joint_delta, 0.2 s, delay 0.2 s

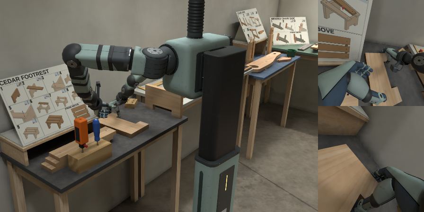R joints 81 -14 24 46 20 6 -15, 613 7 17, 1 0 -100, 98 18 1, 75, tips 13 -4 105, 17 83 106, 3 84 105, -11 84 102. L joints 103 46 25 105 -12 -4 11, 466 138 141, -14 -91 -40, -78 -15 61, 62, tips 13 -2 105, 18 -77 105, 3 -77 106, -11 -77 102. Torso joints 806. Base. Camera -859 1093 832, 66 -65 -38, -69 -72 2

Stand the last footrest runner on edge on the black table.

R500500500500500500500467t500516500i500487500m500484500r500485500 L500500500500500500500501t500500500i499501500m500500500r500500500 B500500500
